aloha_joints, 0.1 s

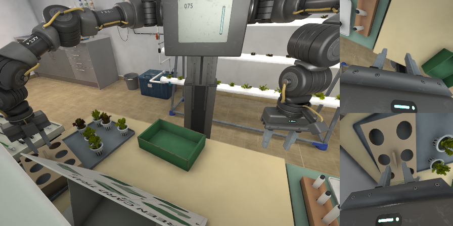R joints 90 35 -128 40 -63 28 39, 618 -527 133, 0 1 -100, -89 46 0, 30. L joints 96 33 -112 102 -71 1 -19, 514 253 168, 0 1 -100, 4 -100 -1, 50. Torso joints 825. Base. Camera 926 27 533, -81 -20 -55, -21 98 -4
[1.674, 0.573, -1.961, 1.783, -1.237, 0.012, -0.338, 0.45, 1.564, 0.618, -2.232, 0.702, -1.097, 0.492, 0.688, 0.27, 0.825, 0.000, 0.000, 0.000]

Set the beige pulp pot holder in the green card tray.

[1.674, 0.574, -1.961, 1.784, -1.237, 0.012, -0.337, 0.45, 1.558, 0.605, -2.240, 0.668, -1.096, 0.500, 0.697, 0.27, 0.825, 0.000, 0.000, 0.000]
